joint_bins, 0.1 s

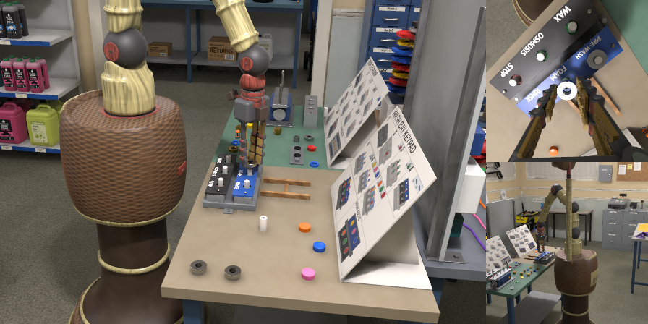R joints 14 2 40 108 0 29 16, 450 -102 917, 0 0 -100, 50 87 0, 34. Torso joints 243. Base. Camera 736 -1305 1498, -22 87 -43, 97 26 2

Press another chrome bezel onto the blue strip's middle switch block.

128 128 128 128 128 127 128 0 128 128 128 128
